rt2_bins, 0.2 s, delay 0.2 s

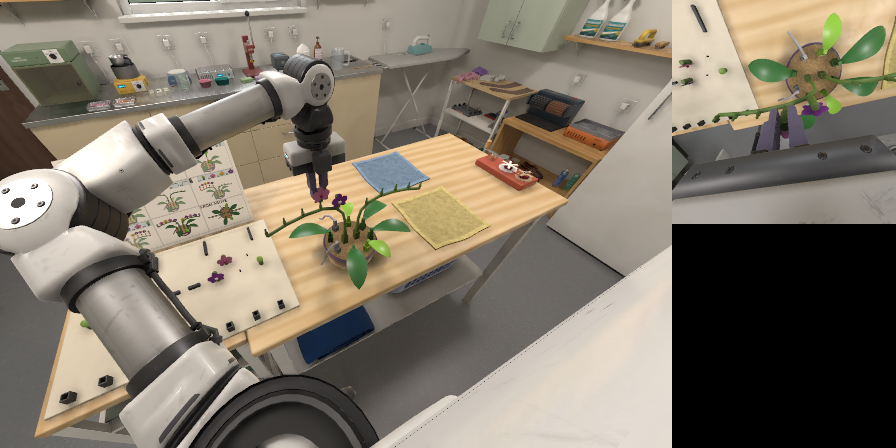R 653 -197 258, 0 -2 -100, -1 -100 2, 12. Base. Camera 242 -36 605, 62 -31 -72, -45 -89 0

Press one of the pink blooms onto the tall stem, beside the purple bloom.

0 128 128 124 128 128 128 255 128 128 128
